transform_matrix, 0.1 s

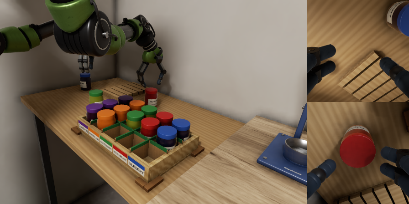R 621 1 120, 0 0 -100, -94 34 0, 56, tips 0 -37 145, 12 37 147, -12 36 146. L 488 300 142, 0 -1 -100, 77 64 -1, 56, tips 0 37 146, 12 -36 147, -12 -36 147. Base. Camera -4 -600 380, 68 63 -38, 70 -72 5
right matrix: -0.342 -0.940 0.003 0.621 -0.940 0.342 0.005 0.001 -0.006 -0.001 -1.000 0.120; gripper: 0.056; thumb: 0.000 -0.037 0.145; index: 0.012 0.037 0.147; middle: -0.012 0.036 0.146
left matrix: -0.637 0.770 -0.003 0.488 0.770 0.637 -0.006 0.300 -0.003 -0.006 -1.000 0.142; gripper: 0.056; thumb: 0.000 0.037 0.146; index: 0.012 -0.036 0.147; middle: -0.012 -0.036 0.147
base: 0.000 0.000 0.000

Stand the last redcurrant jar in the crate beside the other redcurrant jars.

right matrix: -0.342 -0.940 0.003 0.621 -0.940 0.342 0.006 0.000 -0.007 -0.001 -1.000 0.120; middle: -0.012 0.035 0.146
left matrix: -0.644 0.765 -0.005 0.490 0.765 0.644 -0.001 0.312 0.002 -0.004 -1.000 0.141; middle: -0.012 -0.037 0.147
